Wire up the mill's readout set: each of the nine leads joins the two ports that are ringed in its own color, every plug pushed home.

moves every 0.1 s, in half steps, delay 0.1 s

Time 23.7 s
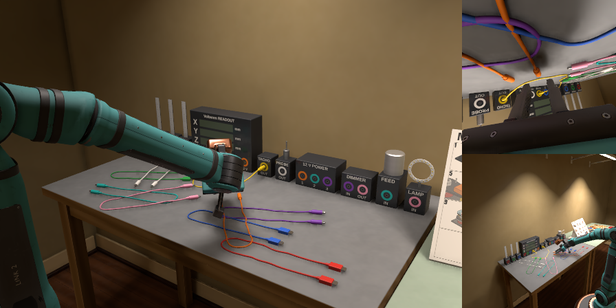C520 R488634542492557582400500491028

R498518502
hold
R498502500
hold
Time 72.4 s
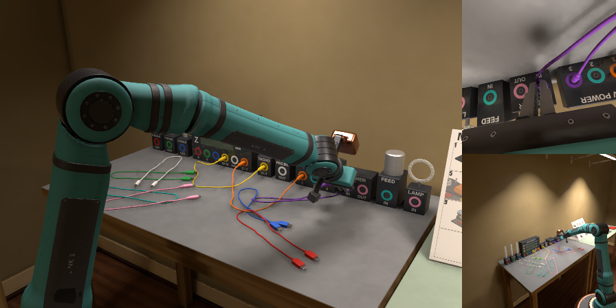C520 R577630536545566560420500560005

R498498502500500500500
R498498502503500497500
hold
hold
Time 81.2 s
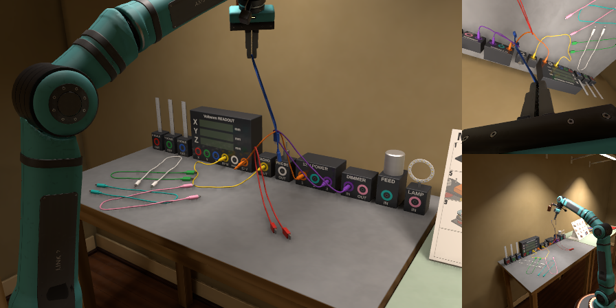C520 R512535546500594534400500500003

R495470493
hold
hold
R498494498
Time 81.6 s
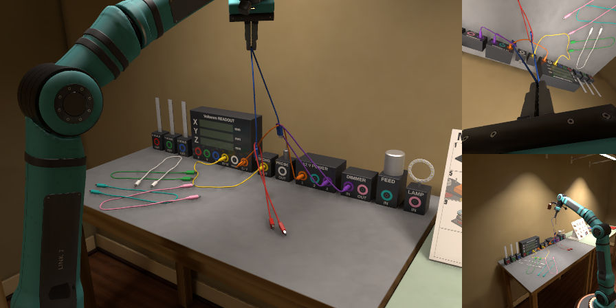C520 R512531545500594534400500500003

hold
hold
hold
hold
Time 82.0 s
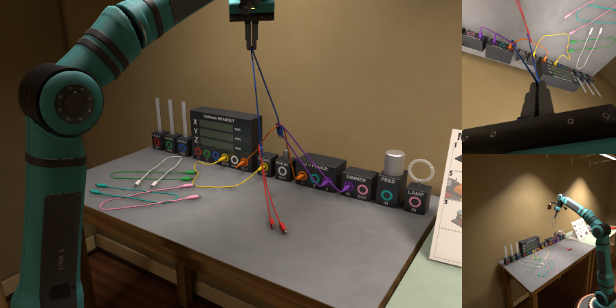C520 R512531545500594534400500500003

R499508496
R501522494
R506544493
R508560491
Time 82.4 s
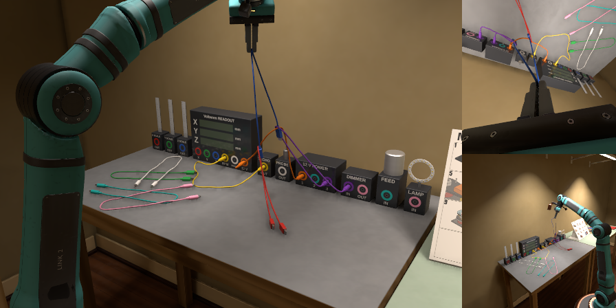C520 R512535545500594534400500500003

R510572492
R510576492
R512580492
R512582492
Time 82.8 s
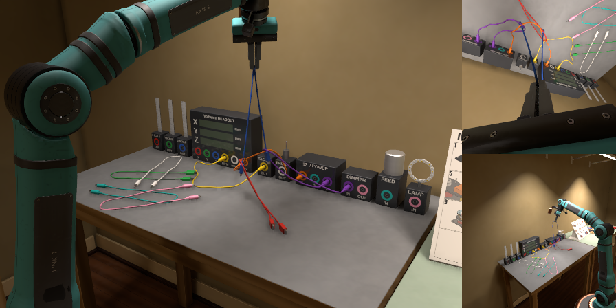C520 R514547544500594534400500500003

R512582492
R510580490
R510578490
R512578490
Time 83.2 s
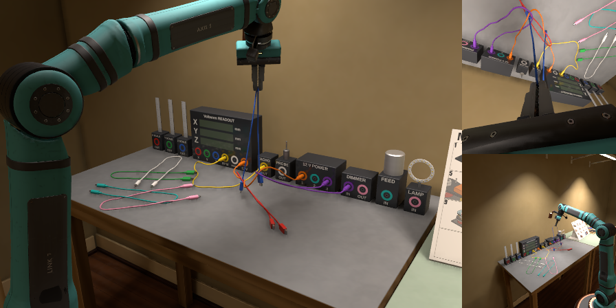C520 R516560543500594534400500500003

R510570492
R509562494
R505546495
R503532495
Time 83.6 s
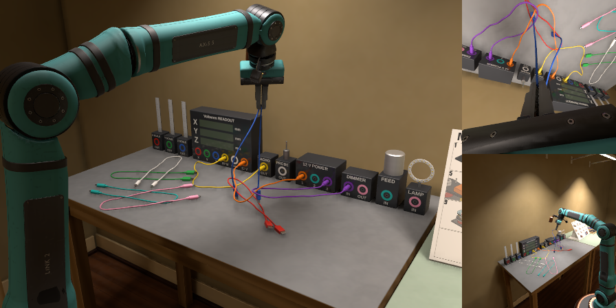C520 R518573542500594534400500500003

R501518496
hold
hold
hold
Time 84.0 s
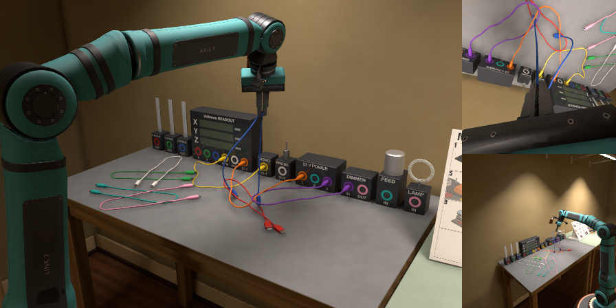C520 R519575541500594534400500500003

hold
R499496496500512500500
R502496492500528500500
R501494486500546500500
R502494482500558500500
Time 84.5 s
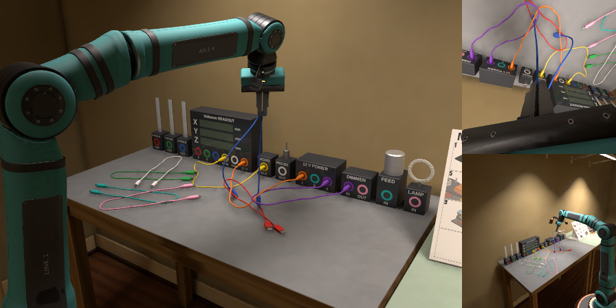C520 R519575541502594534400500506003

R502494480500564498500
R504496480500568498500
R504496480500568498500
R502494480500568500500
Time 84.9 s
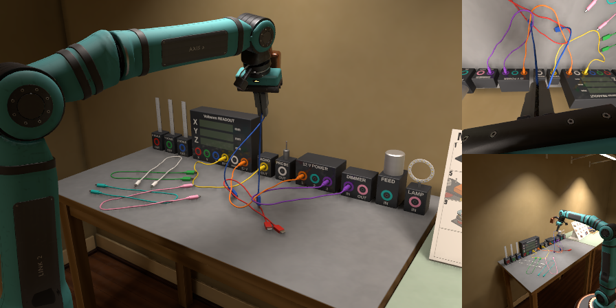C520 R520575538515594531410500544003

R502496480500568500500
R501496478500568500500
R501496478500568498500
R501494478500568498500
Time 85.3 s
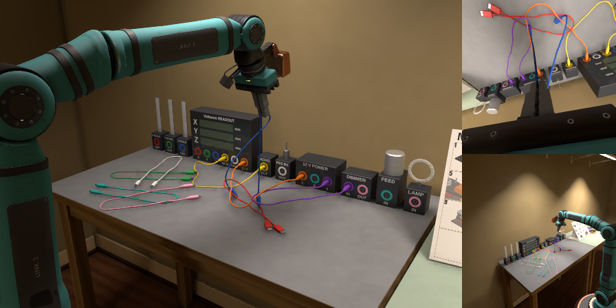C520 R520574535525594523434500575003

R501494478500568498500
R501494478500570500500
R499494475500570500500
R499494477500568500500
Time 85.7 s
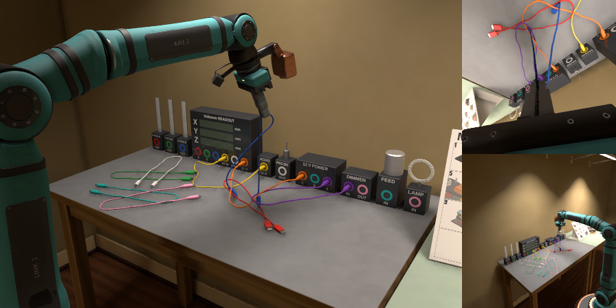C520 R520574531533594511469500595003

R499496477498564500500
R498496479498558500500
R497496483498548500500
R497496487500536500500
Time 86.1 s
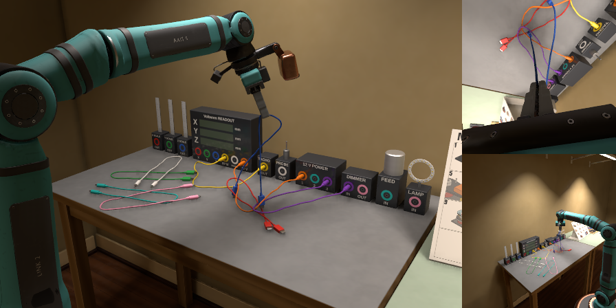C520 R520574528534594498505500600003

R498498491500522500500
hold
hold
hold
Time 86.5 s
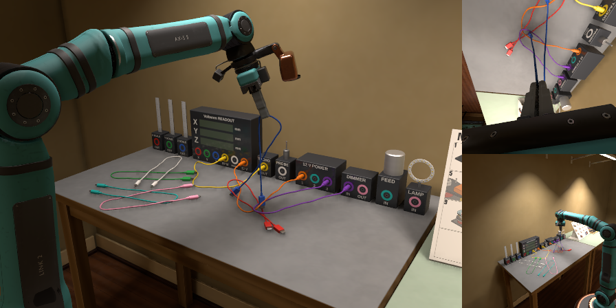C520 R520574527534594494518500598003

hold
R498482498
R498466498
R498444498
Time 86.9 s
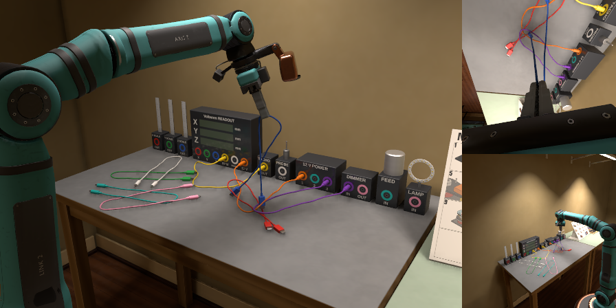C520 R520573527534594494517500598003

R498430498500498500500
R494418499500492500500
R488414497500486500500
R478414495500472500500
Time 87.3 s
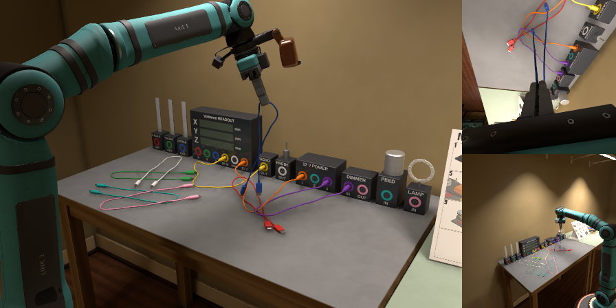C520 R520561527534594495515500599003

R471418494500462500500
R467426493500454500500
R467438493500454500500
R473454494502462500500
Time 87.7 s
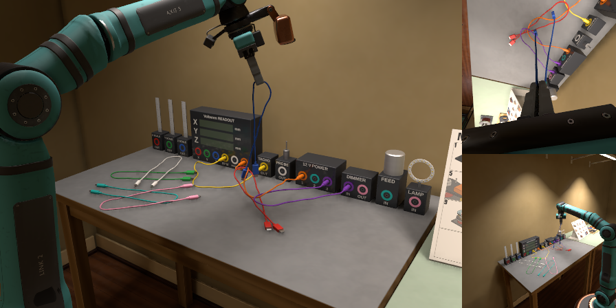C520 R515548526534594502494501600003

R480466496502472500500
R487478495502484500500
R495488497500492500500
hold
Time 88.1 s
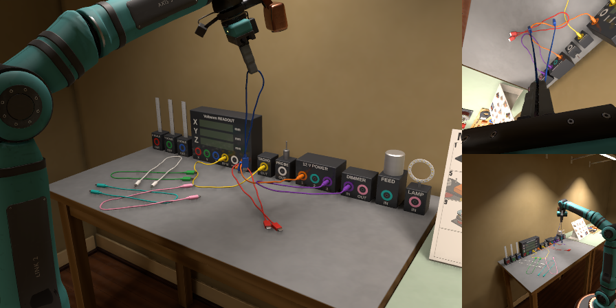C520 R512543526533594507479500598003

hold
hold
hold
hold
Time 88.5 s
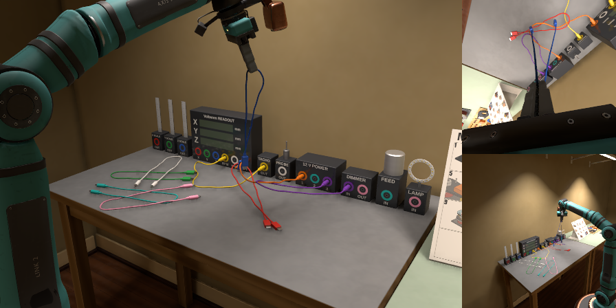C520 R512543526533594508478500597003

hold
hold
hold
hold
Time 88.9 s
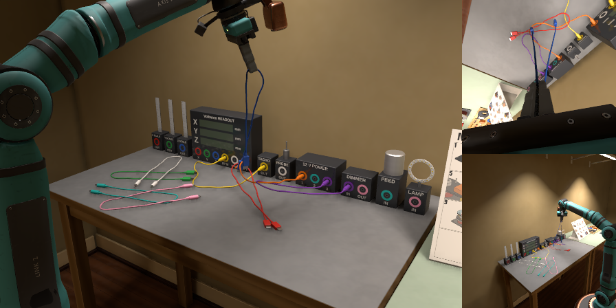C520 R512543526533594508478500597003

hold
hold
R483498504500492500500
R467498511500482500500
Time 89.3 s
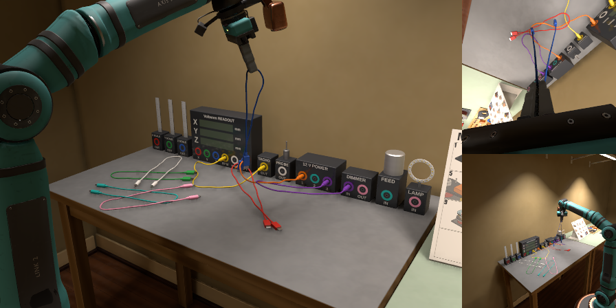C520 R512543526533594508478500597003

R442500520500468500500
R427500527500458500500
R416500531502452500500
R409500534502448500500
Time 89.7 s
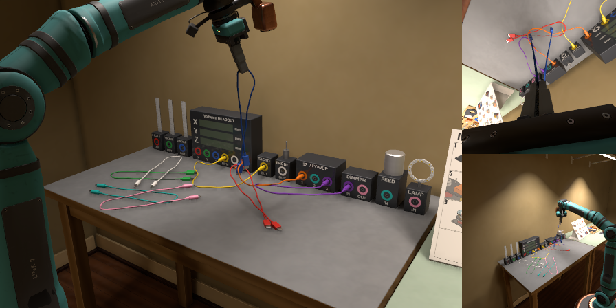C520 R503544530532594513460501592003

R407500535502448500500
R407500535502448500500
R411500532502452500500
R423500526502456500500
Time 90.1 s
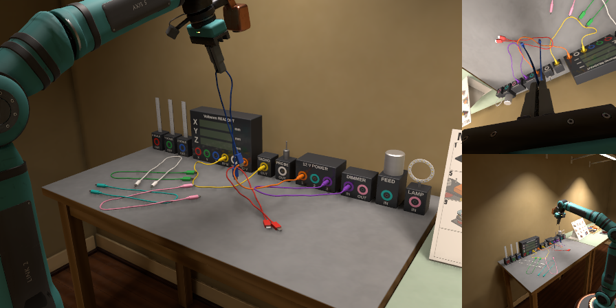C520 R488544536527594522435501576003

R438500522500464502500
R454500515500474502500
R472498508
hold
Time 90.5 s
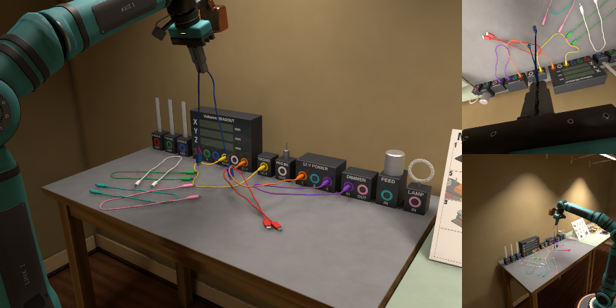C520 R478545540521594527421500562003

R494496499502498500500
hold
hold
hold
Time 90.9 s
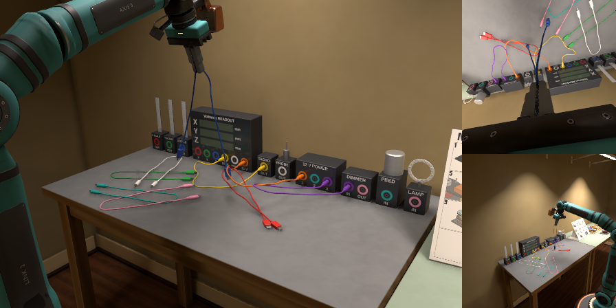C520 R477544540521594528420500560003

hold
hold
hold
hold
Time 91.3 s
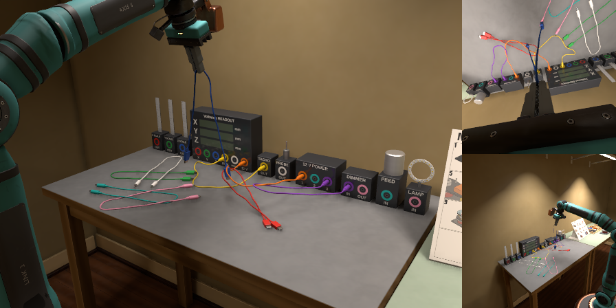C520 R477544540521594528420500560003

hold
hold
hold
hold
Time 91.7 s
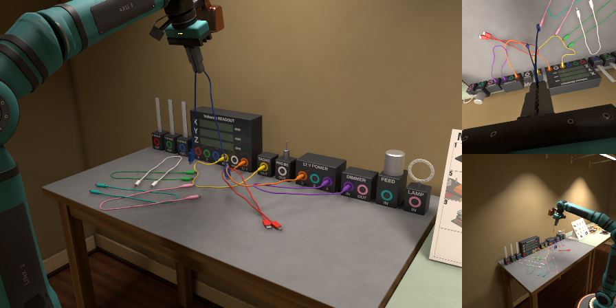C520 R477544540521594528420500560003

hold
hold
hold
hold
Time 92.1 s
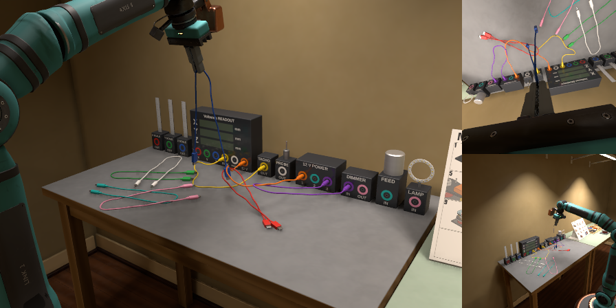C520 R477544540521594528420500560003

hold
hold
hold
hold
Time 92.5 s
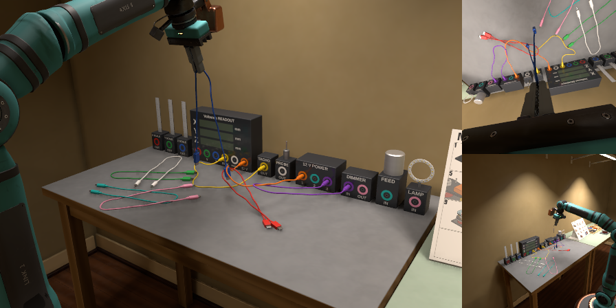C520 R477544540521594528420500560003

hold
hold
hold
hold
